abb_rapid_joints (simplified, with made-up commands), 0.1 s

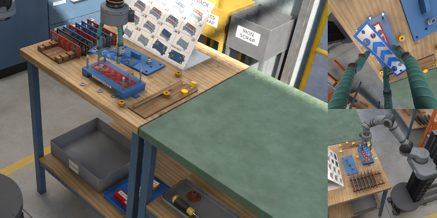R joints 31 12 36 95 -15 58 16, 486 -347 987, 0 0 -100, 96 28 0, 78. Torso joints 819. Base. Camera -554 -1477 1812, 64 52 -57, 68 -73 10
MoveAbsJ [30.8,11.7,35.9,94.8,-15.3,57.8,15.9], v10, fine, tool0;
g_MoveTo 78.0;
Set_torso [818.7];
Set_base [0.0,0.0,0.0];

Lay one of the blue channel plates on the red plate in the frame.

MoveAbsJ [28.7,14.4,35.8,95.3,-15.8,57.2,28.0], v150, fine, tool0;
g_MoveTo 68.4;
